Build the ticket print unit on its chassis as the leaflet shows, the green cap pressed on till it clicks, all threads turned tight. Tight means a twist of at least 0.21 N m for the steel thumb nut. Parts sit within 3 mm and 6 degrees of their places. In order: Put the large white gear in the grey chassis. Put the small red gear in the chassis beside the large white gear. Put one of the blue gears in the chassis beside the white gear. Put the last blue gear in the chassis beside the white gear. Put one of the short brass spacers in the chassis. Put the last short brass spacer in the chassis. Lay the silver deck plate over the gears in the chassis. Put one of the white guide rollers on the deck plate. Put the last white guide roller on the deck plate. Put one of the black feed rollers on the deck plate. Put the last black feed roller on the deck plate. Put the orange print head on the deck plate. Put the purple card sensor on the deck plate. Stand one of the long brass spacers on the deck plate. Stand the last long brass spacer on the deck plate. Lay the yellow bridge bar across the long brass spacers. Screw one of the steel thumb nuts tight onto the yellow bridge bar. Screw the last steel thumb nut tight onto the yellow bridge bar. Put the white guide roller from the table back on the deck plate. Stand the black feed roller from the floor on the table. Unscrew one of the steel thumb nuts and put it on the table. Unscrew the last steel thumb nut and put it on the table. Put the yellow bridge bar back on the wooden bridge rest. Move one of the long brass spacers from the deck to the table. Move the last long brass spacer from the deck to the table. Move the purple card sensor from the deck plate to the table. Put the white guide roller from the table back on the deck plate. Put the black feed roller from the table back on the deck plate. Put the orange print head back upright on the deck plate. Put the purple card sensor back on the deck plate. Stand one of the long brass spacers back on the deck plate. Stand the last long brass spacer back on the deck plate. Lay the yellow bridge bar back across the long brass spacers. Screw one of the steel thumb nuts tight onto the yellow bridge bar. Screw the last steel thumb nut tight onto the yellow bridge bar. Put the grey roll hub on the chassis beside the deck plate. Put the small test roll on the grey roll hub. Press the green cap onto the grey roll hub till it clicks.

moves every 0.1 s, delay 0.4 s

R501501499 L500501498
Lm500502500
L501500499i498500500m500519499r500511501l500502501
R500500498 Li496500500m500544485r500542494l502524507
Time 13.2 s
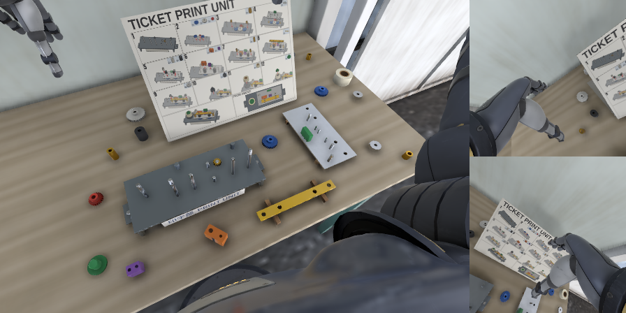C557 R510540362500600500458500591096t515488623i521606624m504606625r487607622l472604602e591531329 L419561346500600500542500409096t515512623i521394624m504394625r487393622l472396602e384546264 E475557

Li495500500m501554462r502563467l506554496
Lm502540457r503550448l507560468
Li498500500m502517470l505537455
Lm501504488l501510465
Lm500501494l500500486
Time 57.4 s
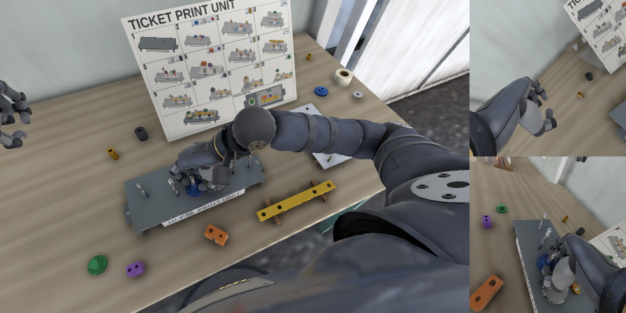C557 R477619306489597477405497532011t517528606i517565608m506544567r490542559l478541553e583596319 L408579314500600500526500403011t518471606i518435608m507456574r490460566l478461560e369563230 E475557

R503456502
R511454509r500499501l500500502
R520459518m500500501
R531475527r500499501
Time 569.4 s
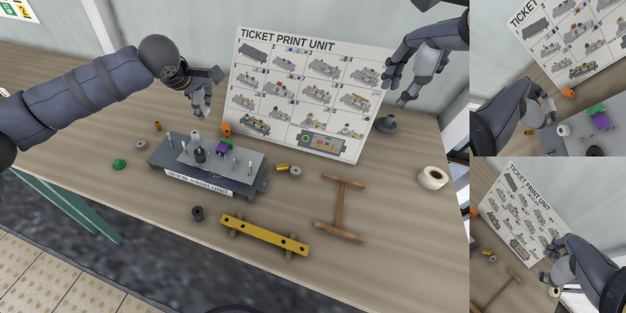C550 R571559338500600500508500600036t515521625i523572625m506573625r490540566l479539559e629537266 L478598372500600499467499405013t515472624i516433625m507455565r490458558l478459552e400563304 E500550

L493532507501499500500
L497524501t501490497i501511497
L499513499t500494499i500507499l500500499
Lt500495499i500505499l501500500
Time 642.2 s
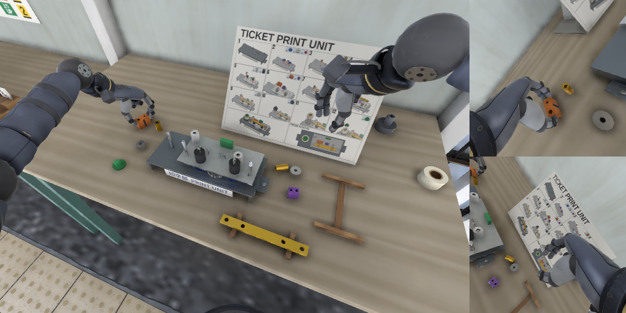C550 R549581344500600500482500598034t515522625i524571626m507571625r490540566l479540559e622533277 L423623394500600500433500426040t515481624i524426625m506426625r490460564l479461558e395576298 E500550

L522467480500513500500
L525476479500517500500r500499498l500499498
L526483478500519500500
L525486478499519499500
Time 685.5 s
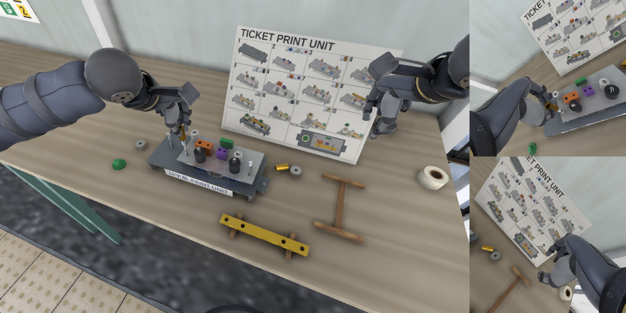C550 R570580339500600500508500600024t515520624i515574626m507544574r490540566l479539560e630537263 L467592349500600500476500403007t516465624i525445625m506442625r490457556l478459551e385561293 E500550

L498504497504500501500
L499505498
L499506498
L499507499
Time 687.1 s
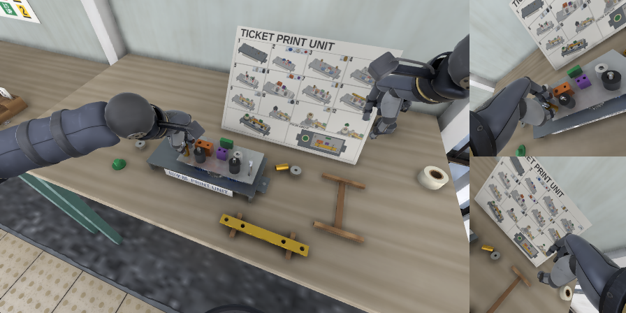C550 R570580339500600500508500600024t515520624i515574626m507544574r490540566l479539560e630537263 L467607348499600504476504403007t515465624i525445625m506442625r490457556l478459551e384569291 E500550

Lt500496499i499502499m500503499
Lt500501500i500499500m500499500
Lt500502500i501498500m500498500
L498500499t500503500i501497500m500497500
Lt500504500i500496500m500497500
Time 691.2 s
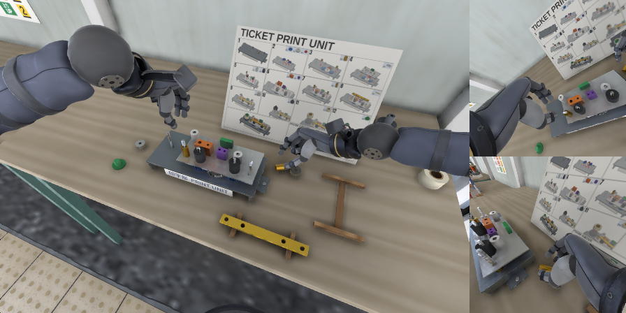C550 R533618348440579488481501598018t515524624i515570625m506544574r490540567l479539560e623554279 L467583348499600504476504403023t514472624i524435625m506434626r490460566l478460559e385557294 E500550

R496515496
R497513496e496500506
R497508497e497497505
R496503497e498499503
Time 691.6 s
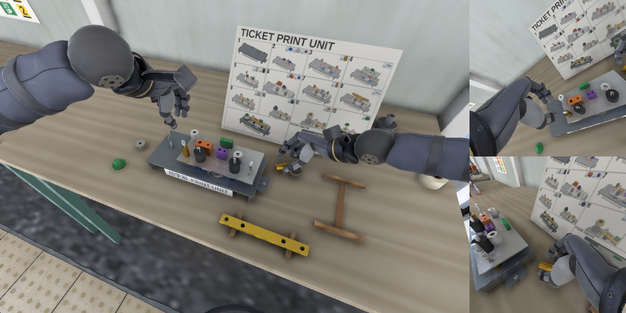C550 R532622348440579488481500598018t515524624i515570625m506544574r490540567l479539560e623556280 L467583348499600504476504403023t514472624i524435625m506434626r490460566l478460559e385557294 E500550

Re498499503
hold
hold
Rt499504500i500496500
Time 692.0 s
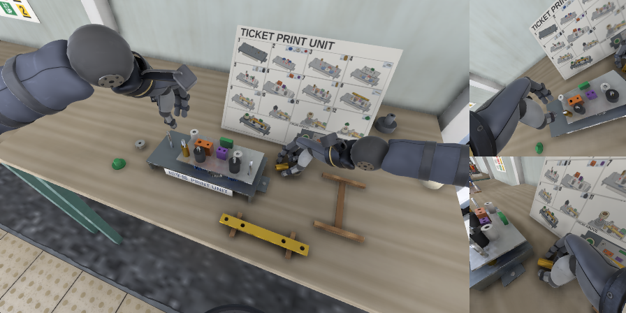C550 R532627348440579488481500598018t516523624i515570625m506544574r490540567l479539560e622558281 L467583348499600504476504403023t514472624i524435625m506434626r490460566l478460559e385557294 E500550

Rt499505500
Ri500495500
Rt499504500i500495500
Rt499504500i500495500
Rt499504500i500494500
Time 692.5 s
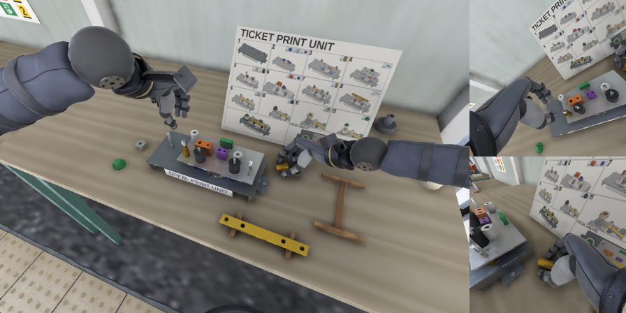C550 R532627348440579489481500598016t516525624i515569625m506544574r490540567l479539560e622559281 L467583348499600504476504403023t514472624i524435625m506434626r490460566l478460559e385557294 E500550

Rt499504500i501494500
Rt499505500i501494500
Rt499505500i501493500
Rt499504498i500495498m500500499r500500499
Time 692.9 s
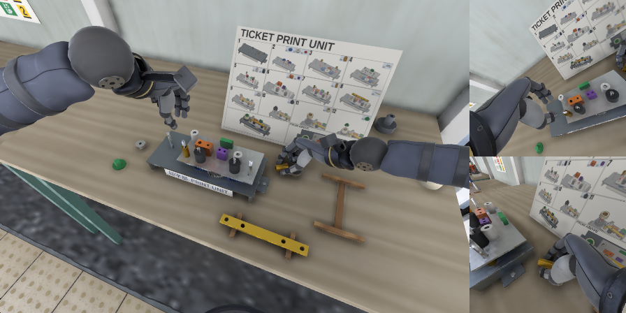C550 R532627348440579489481500598010t516529624i515564626m506544574r490540567l479539560e622559281 L467583348499600504476504403023t514472624i524435625m506434626r490460566l478460559e385557294 E500550

Rt500510497i502489496m500500497r500500497l500501498
Rt501516494i503484493l501500497
Rm500500497r500500497l501500497
Rt500517495i502485494m500500497r500500497l501501497
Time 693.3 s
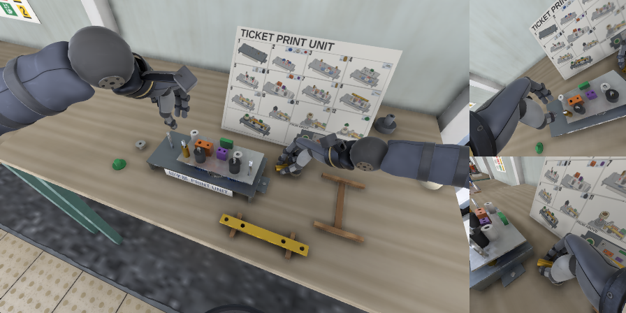C550 R532627348440579489481500598005t516531625i516560627m506544574r490540567l479539560e622559281 L467583348499600504476504403023t514472624i524435625m506434626r490460566l478460559e385557294 E500550

Rm500500497r500500497l501500498
Rm500500497r500500497l500500498
Rm500500497r500500497l500500498
R496501497
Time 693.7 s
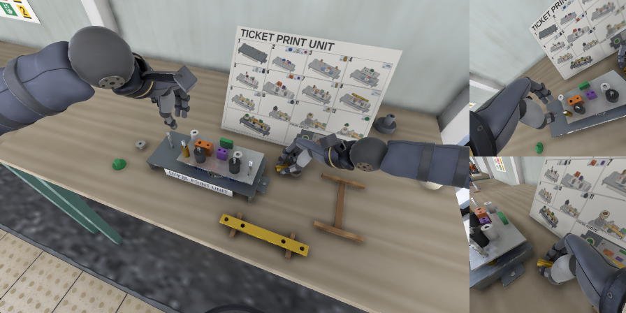C550 R532627348440579488481500598004t517532624i516558625m506544571r490540563l479539557e622559281 L467583348499600504476504403023t514472624i524435625m506434626r490460566l478460559e385557294 E500550

R497494497m500500497r500501497l500501498
R497486497t500514496i502487496m500500497
R496482497501499497500t500510497i501492497m500500497l500501498
R496482497502498493500t501508498i501493498m500501498r499501499l500501499
R496484497503496488500t501509497i502491497r499502499
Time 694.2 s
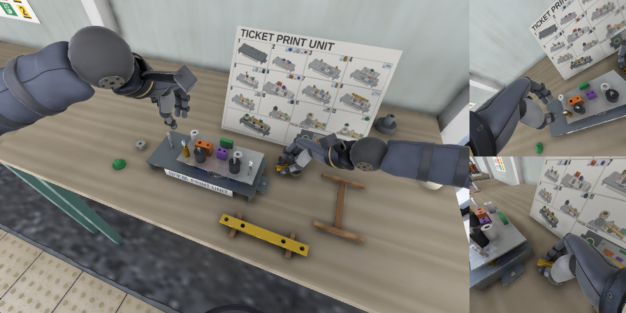C550 R532627348440579488481500598004t517532624i516558625m507544567r490540559l479540554e622559281 L467583348499600504476504403023t514472624i524435625m506434626r490460566l478460559e385557294 E500550

R496488497503495484500t501511497i502489497
R496492495504494483500t501512497i502487496
R497495492505494483500t502514496i502485495
R498498491505494482500t502516495i502484494e493488509
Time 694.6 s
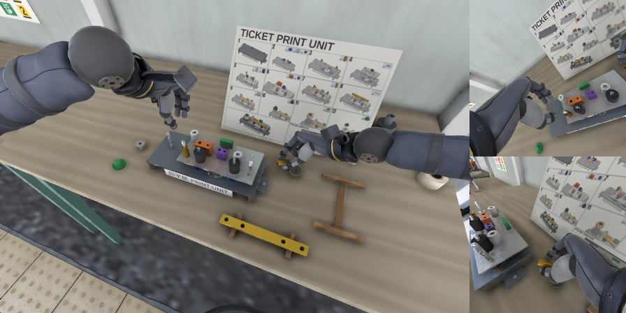C550 R533621348444582489480499598005t515532624i516559626m507544564r490541557l478541551e622555280 L467583348499600504476504403023t514472624i524435625m506434626r490460566l478460559e385557294 E500550

R498500490505494482500i503484494e492490510
R498502490506494482500e493491509
R498502490506494483500
R498502490507494483500t502512497i501489496r500501499
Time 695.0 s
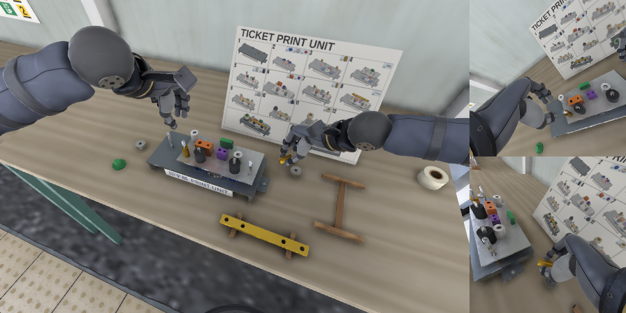C550 R533617346466593491472499596005t515532624i516559626m507545563r490542556l478541551e620550284 L467583348499600504476504403023t514472624i524435625m506434626r490460566l478460559e385557294 E500550

R499502490507494483500t501507498i500493498
R499503489507494483500r500501500
R498503489508494483500t501509497i501491497m500500501r500500501
R498503490508494484500t501508498i501492497l500500501
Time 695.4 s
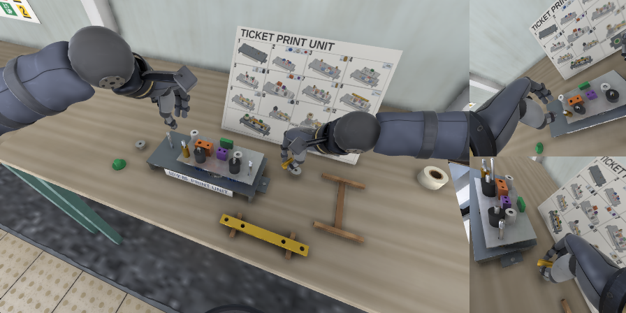C550 R534617344489599496464499593004t516532624i517559626m507545563r490542556l478541551e616545288 L467583348499600504476504403023t514472624i524435625m506434626r490460566l478460559e385557294 E500550

R499503490508494484500e489495510
R499503489509494484500
R499503489509494484500t501509498i501491498
R499504489509494484500t501508498i501492498
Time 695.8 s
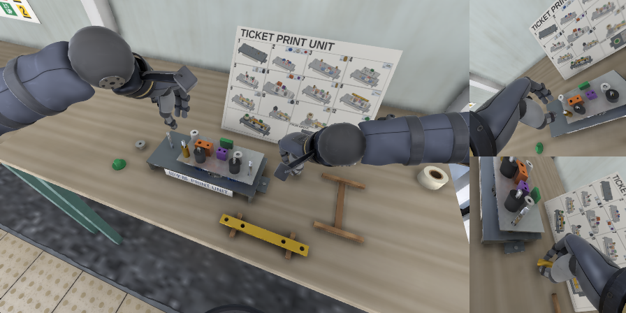C550 R535618340513599507456500590005t516532624i516559626m507545563r490543556l478541551e611544294 L467583348499600504476504403023t514472624i524435625m506434626r490460566l478460559e385557294 E500550

R499504490510494485500i501491497
R500505489510494485500
R500505489511494485500e483504511
R500505488511495486500i501492498
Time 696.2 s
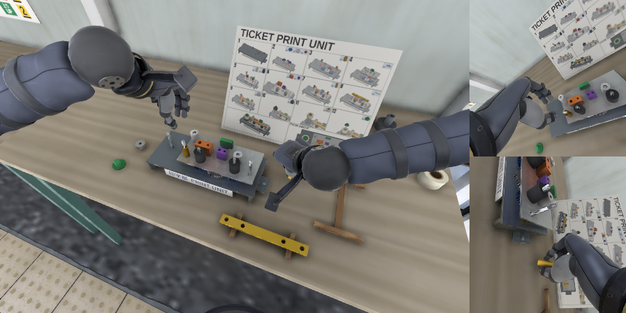C550 R536619336537590524447500585005t516532624i516559626m507545564r490543557l478542552e604542300 L467583348499600504476504403023t514472624i524435625m506434626r490460566l478460559e385557294 E500550

R500504488510495487500t500510497i501491497
R501504488507496490500t500508498i501492498
R502504488504498494500e502512499
R501502492502499497500
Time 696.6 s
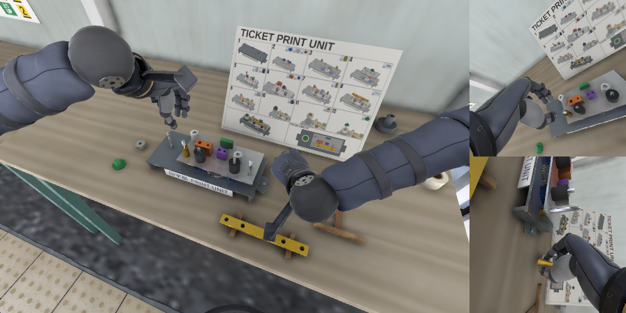C550 R537620333552575540439500579005t517532625i516559626m507545564r490543557l478542552e595544306 L467583348499600504476504403023t514472624i524435625m506434626r490460566l478460559e385557294 E500550

hold
hold
L498501499
hold
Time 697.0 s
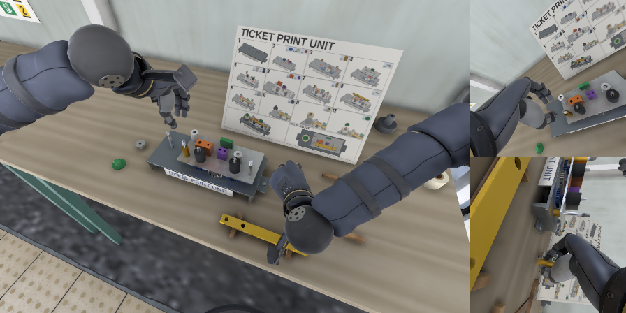C550 R539621329559562551435500576005t517532624i516559626m507545564r490543557l478542552e589549309 L467583348499600504476504403023t514472624i524435625m506434626r490460566l478460559e385557294 E500550

hold
R499501498
hold
R498501498
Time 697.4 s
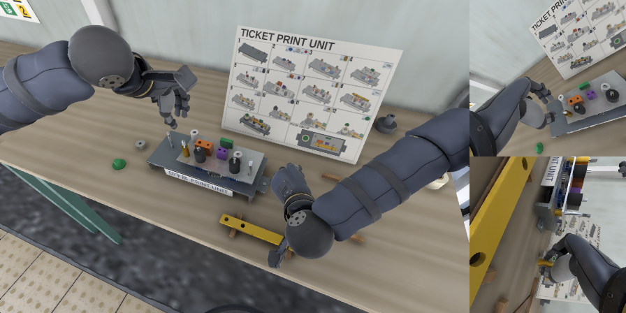C550 R539621328560561552434500575005t517532625i516559626m507545564r490543557l478542552e589550309 L467583348499600504476504403023t514472624i524435625m506434626r490460566l478460559e385557294 E500550

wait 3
R499505499501500499500
R498510499
R498510499501500499500
R499508499e508509495
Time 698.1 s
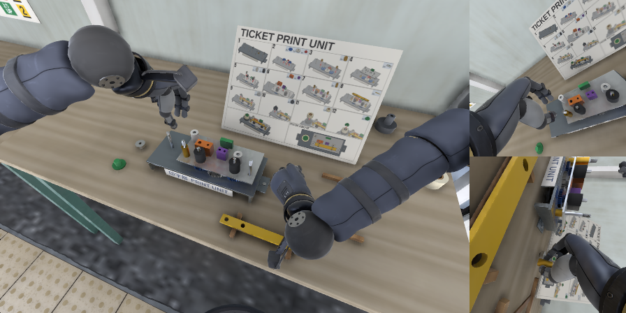C550 R539621328560561552434500575005t517532625i516559626m507545564r490543557l478542552e588550310 L467583348499600504476504403023t514472624i524435625m506434626r490460566l478460559e385557294 E500550

R499506498500500499500e513510494 Le508499507
R499505498e513509493
hold
R499502499
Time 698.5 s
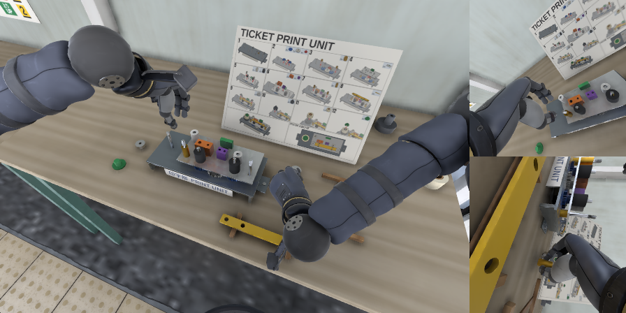C550 R538624328560560553434500575005t517532625i516559626m507545564r490543557l478542552e587552310 L467583348499600504476504403023t514472624i524435625m506434626r490460566l478460559e385557294 E500550

hold
hold
Rt499506499i501493498
Rt500502499i500498499
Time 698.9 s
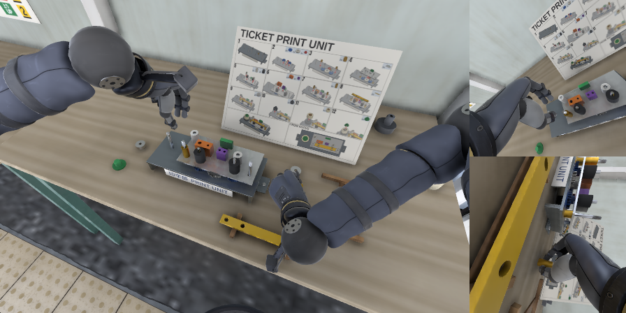C550 R538626328561560553434500575005t517532625i516559626m507545564r490543557l478542552e589557309 L467583348499600504476504403023t514472624i524435625m506434626r490460566l478460559e385557294 E500550

Rt500499500i500501500
Rt501498500i500502500
Rt501497500i500503500
Rt500496500i499504500
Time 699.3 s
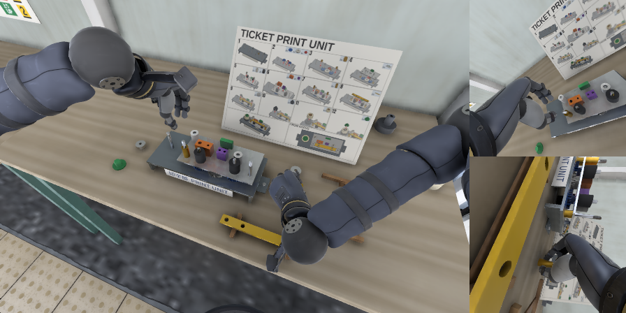C550 R539626328561560553434500575005t516532625i516559626m507545564r490543557l478542552e589557309 L467583348499600504476504403023t514472624i524435625m506434626r490460566l478460559e385557294 E500550

Rt499493500i499509500m500500502r500500503l500500502
Rt499495500m500497505r500498506l501497503
Rm500499504r500499504l500499503
Rr500500503
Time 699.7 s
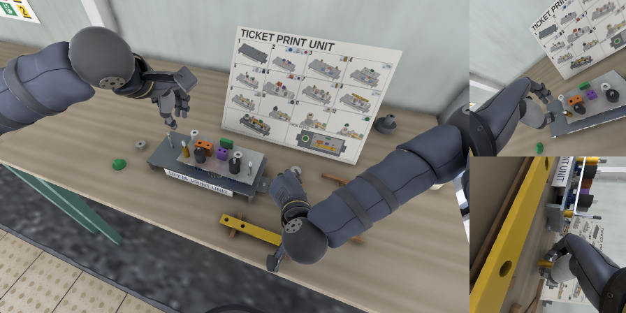C550 R539626328561560553434501575008t516530625i516561626m507545564r490543557l478542552e589557309 L467583348499600504476504403023t514472624i524435625m506434626r490460566l478460559e385557294 E500550

Rm500500502r500500502l500500502
Rt499500500
Rm499500502r500500502l501500502
Rm499500502r500500502
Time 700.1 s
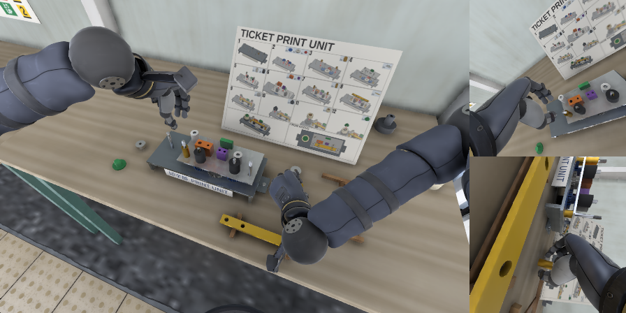C550 R539626328561560552434501575018t516524625i515570626m507543568r490541562l478540555e589557309 L467583348499600504476504403023t514472624i524435625m506434626r490460566l478460559e385557294 E500550

Rm500500502l500500502
Rm500500502r500499501
Rm500500502
Rm500500502l501500501
hold
Rm500501502l501499501
Rm500501501
R498499499 Lt501505500i499495500m500496499
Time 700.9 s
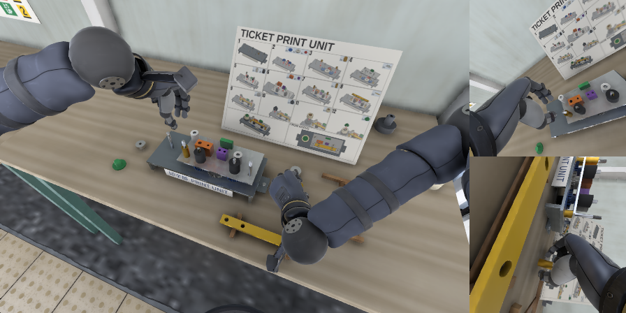C550 R539626328561560553434501575018t515523625i515571626m506543573r490541566l479540559e589557309 L467583348499600504476504403023t514472624i524435625m506434626r490460566l478460559e385557294 E500550

R499491499 Lt501507500i499493500m500493499
R500480499500501500500 Li500494500
R503467499499503502500
R507459500497505505500e528466483
R511461502494509508500e534468477
R513468502493512510500e535476474
R515474503493513511500
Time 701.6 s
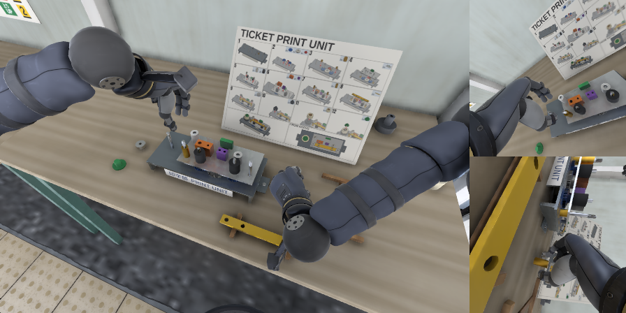C550 R539622328561560552435501576019t515523625i515571626m506543574r490541566l479539560e590555309 L467583348499600504476504403035t515478624i523428625m506428625r490460566l478460559e385557294 E500550

R517478503493513511500 L499499499
R519480503494513512500 L500492498
R521481503495513512500 L505484497
R522483503495513512500 L520486493501501500500
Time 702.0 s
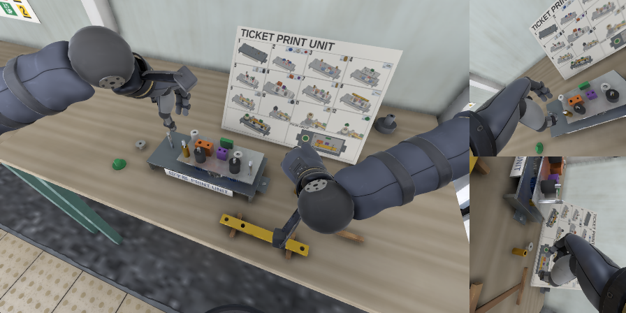C550 R544606329560570540444500583019t515523625i515571626m506543574r490541566l479539560e601543302 L467583348499600504476504403037t515479624i524427625m506427625r490460566l478460559e385557294 E500550

R523485503495513513500 L536493489500502500500
R524486503496513513500 L545505487499504500500
R525486503497512513500 L547513487499505500500e542500527
R524485503498512513500 L547518486499505500500
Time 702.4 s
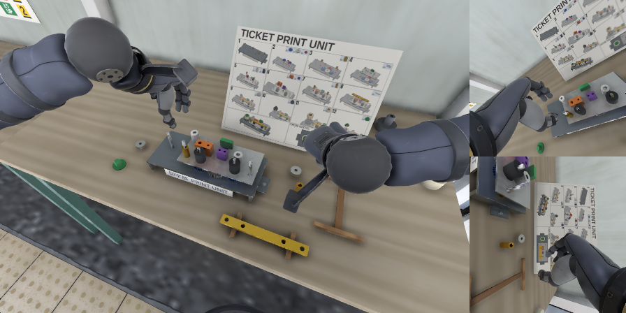C550 R551599330553581524459500591019t515523625i515571626m506543574r490541566l479539560e613538291 L468581348499600504476504403037t515479624i524427625m506427625r490460566l478460559e386556295 E500550

R523485502498513513500 L546519486499506499500
R523486502499513513500 L546521485499506499500
R524486502500513513500 L546521486499506499500
R525486502500513513500 L547520486499506500500
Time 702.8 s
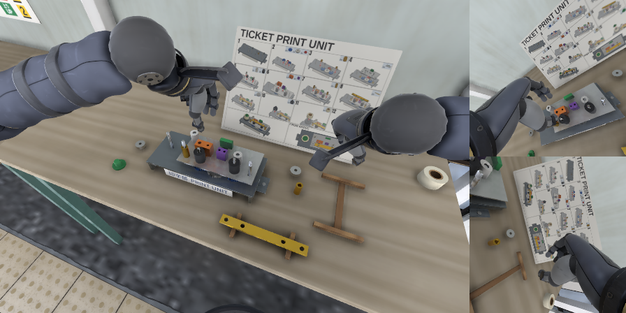C550 R562592331538592508479500598019t515523625i515571626m506543574r490541566l479539560e624539276 L486581343499600504471503404037t515479624i524427625m506427625r490460566l478460559e399555305 E500550

R526486502500513513500 L547519486500506500500e548505512
R530485502501511512500e509509469 L546521485500506499500
R533486502502509509500 L544522486499506499500
R526494502501506505500 L540525487499505500500
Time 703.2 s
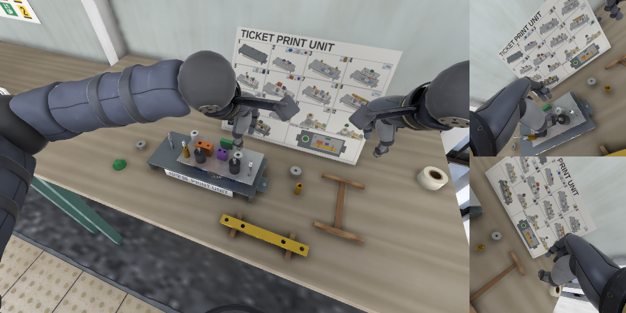C550 R572586332519598501498500600019t515523625i515571626m506543574r490541566l479539560e631542263 L506589338500600502463502407037t515479624i524427625m506427625r490460566l478460559e415559312 E500550

R516504500 L534531489500504500500
R506505500 L525534492500503499500
R500502500500500500500 L516535495
L507529496
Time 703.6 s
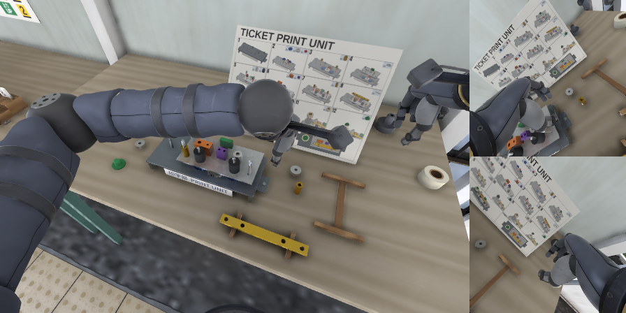C550 R585579334502600500515500599019t515523625i515571626m506543574r490541566l479539560e634545251 L527597332500600501455501411037t515479624i524427625m506427625r490460566l478460559e433561316 E500550

L501521497
L499511499
hold
hold
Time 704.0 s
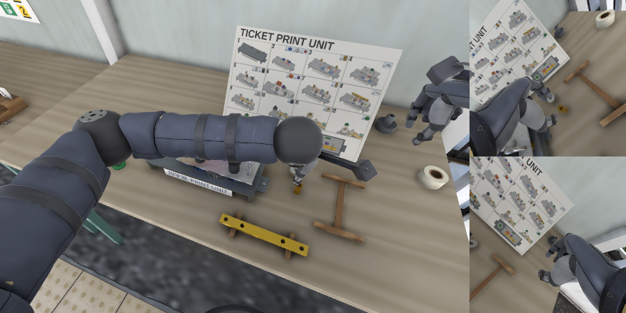C550 R589580335500600500517500599019t515523625i515571626m506543574r490541566l479539560e635546248 L539611329500600500451500413037t515479624i524427625m506427625r490460566l478460559e443569315 E500550

hold
L498506497t500495500i500505500m500504500
L498512496
L499515497i500505500m500504500
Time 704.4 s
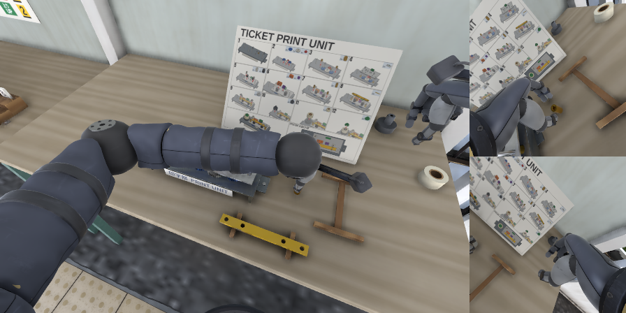C550 R589580335500600500517500598019t515523625i515571626m506543574r490541566l479539560e635546248 L540616329500600500451500413037t515479624i524427625m506427625r490460566l478460559e444572314 E500550

L499513499t500497500i500505500m500504500
L499508499t500497500i500505500m500504500
Li500505500m500504500
Lt500497500i500505500m500504500
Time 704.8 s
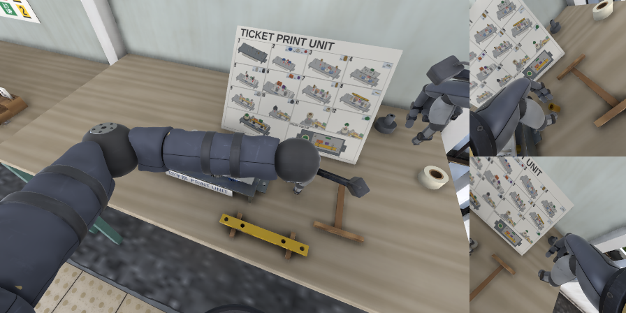C550 R589580335500600500517500599019t515523625i515571626m506543574r490541566l479539560e635547248 L540620328500600500451500413029t515475624i524432625m506430625r490460566l478460559e444574314 E500550

Lt499497500i500505500m500504500
Lt499497500i500505500m500504500
Lt500497501i500506500m500504501
Lt500497501i500506500m500504501
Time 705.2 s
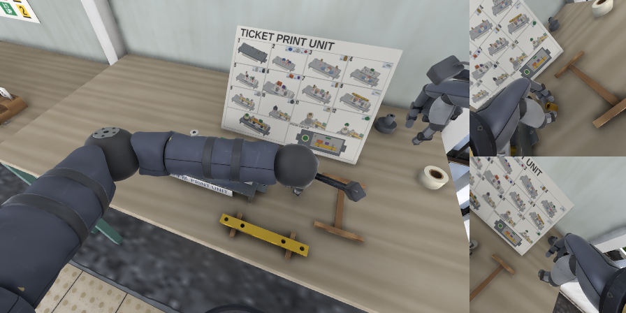C550 R589580335500600500517500599019t515523625i515571626m506543574r490541566l479539560e635546248 L540622328500600500451500413020t516472624i524438625m506435625r490460566l478460559e444576313 E500550

Lt500495500i499500500m500505500
Lt500497499i499502499m500501499
Lt501490497i499506498m500504498r500500499
L498499498t501484495i498509497m500507497r500500497l501500497e508495501
